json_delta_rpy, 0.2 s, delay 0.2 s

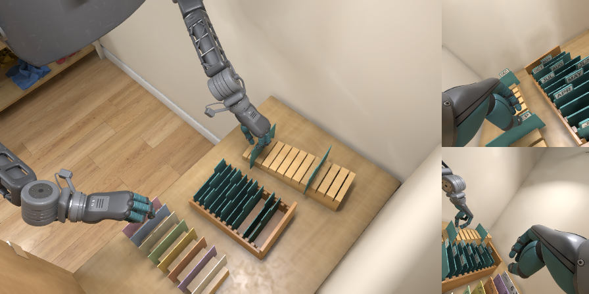R 331 -178 300, 36 35 -87, 61 61 50, 10, tips 15 34 124, 24 59 125, 6 59 126, -10 40 66. L 334 214 142, 6 1 -100, -99 -16 -6, 8, tips 15 -35 124, 24 -59 125, 7 -59 125, -10 -40 66. Base. Camera 693 -222 1063, -40 33 -86, 71 70 -7

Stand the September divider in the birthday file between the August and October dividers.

{"left": {"position": {"x": -0.2, "y": 0.5, "z": -2.6}, "grip": 0.00, "index": {"index_x": 0.0, "index_y": 1.5, "index_z": 0.1}}}
